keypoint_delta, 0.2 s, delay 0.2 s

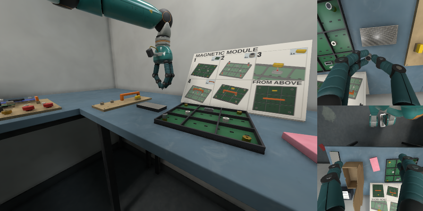R 232 -144 -9, 0 100 0, -84 0 54, 126, tips 0 -75 146, 12 74 147, -12 74 147. L 15 36 468, -1 100 0, -71 0 70, 4, tips 0 10 144, 12 -11 146, -12 -11 146. Base. Head 33 16. Camera 941, 0 27 96, 100 0 0

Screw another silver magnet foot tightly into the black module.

R500500500500501500501501500 L587504506498500487503500514t500490496i500508497m500509497 B500500500 E499500
